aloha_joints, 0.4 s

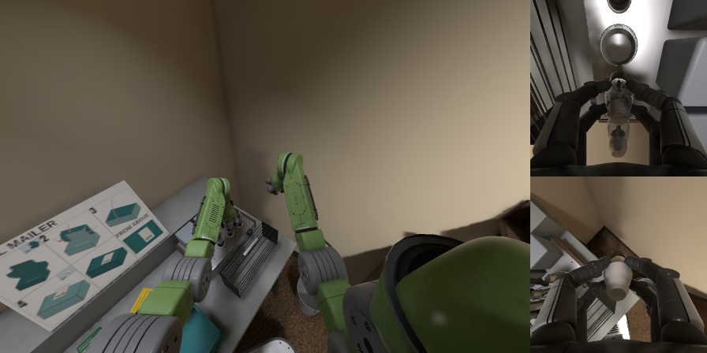R joints 9 -8 74 52 144 110 -123, 623 -280 290, 46 -7 -88, -19 -98 -2, 17, tips 19 -17 145, 18 16 145, -18 16 145, -18 -18 145. L joints -23 46 -3 54 140 119 16, 608 -29 140, 1 -2 -100, 83 55 -1, 17, tips 20 16 145, 18 -17 145, -18 -16 145, -18 16 145. Torso joints 815. Base. Camera 110 -30 869, 70 -26 -67, -34 -94 0
[-0.397, 0.811, -0.058, 0.951, 2.450, 2.085, 0.279, 0.14, 0.020, 0.016, 0.145, 0.018, -0.017, 0.145, -0.018, -0.016, 0.145, -0.018, 0.016, 0.145, 0.149, -0.136, 1.296, 0.905, 2.518, 1.922, -2.148, 0.14, 0.019, -0.017, 0.145, 0.018, 0.016, 0.145, -0.018, 0.016, 0.145, -0.018, -0.018, 0.145, 0.815, 0.000, 0.000, 0.000]

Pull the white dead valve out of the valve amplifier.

[-0.399, 0.786, -0.036, 0.988, 2.419, 2.137, 0.257, 0.02, 0.019, -0.008, 0.133, 0.021, 0.019, 0.124, -0.015, 0.018, 0.125, -0.018, -0.019, 0.125, 0.151, -0.159, 1.307, 0.925, 2.519, 1.922, -2.149, 0.02, 0.018, 0.006, 0.133, 0.021, -0.018, 0.125, -0.016, -0.018, 0.126, -0.015, 0.018, 0.124, 0.815, 0.000, 0.000, 0.000]
